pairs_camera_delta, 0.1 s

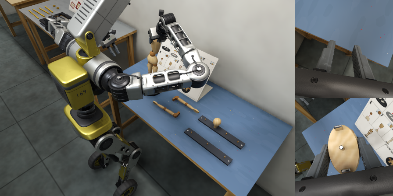R 44 -313 1105, -21 12 97, 93 -26 24, 49. L -223 -317 1458, 50 79 36, -56 61 -57, 31. Base. Camera 979, -1 -70 -72

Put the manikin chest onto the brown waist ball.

R: position x=-33 y=-24 z=+19 rotation rx=+0.2 ry=-10.6 rz=-10.6 grip=-9 | L: position x=+0 y=+0 z=+0 | base forward=+0 left=+0 turn_left=+0.0
